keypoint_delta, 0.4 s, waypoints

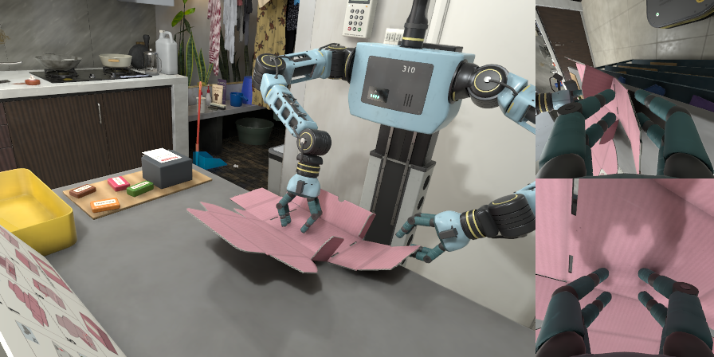R 116 491 828, -11 97 -22, 91 2 -41, 37, tips 19 -28 131, 19 25 130, -19 27 131, -19 -27 131. L 370 450 716, -60 64 48, 39 76 -52, 25, tips 18 21 131, 19 -20 131, -19 -20 131, -19 22 131. Base. Camera 1334, 3 40 91, 100 -8 0

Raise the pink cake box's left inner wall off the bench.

R500504501498500501506500497t500501500i500501501m500499500r500500500 L388409532567543459553573463t500500500i500500500r500497499 B500500500
